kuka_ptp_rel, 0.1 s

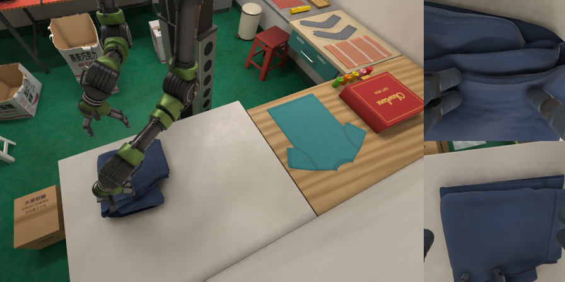R joints -50 6 105 -39 -97 -112, 408 70 213, 1 3 -100, -89 45 0, 116, tips 0 -67 147, 12 66 147, -12 66 147. L joints 7 6 78 28 -54 133, 555 242 59, 0 0 -100, 88 -48 0, 60, tips 0 39 146, 12 -38 147, -12 -38 146. Torso joints 759. Base. Camera 504 617 865, -41 -28 -87, -63 77 5

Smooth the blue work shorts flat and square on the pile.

R: PTP_REL {A1 0.24, A2 -0.01, A3 -2.15, A4 0.20, A5 2.17, A6 1.57}
R: GRIP(100.0)
R: SET_thumb({thumb_x 0.0, thumb_y 3.4, thumb_z 0.4})
R: SET_index({index_x 0.0, index_y -5.1, index_z 0.3})
R: SET_middle({middle_x 0.0, middle_y -3.4, middle_z 0.3})
L: GRIP(61.3)
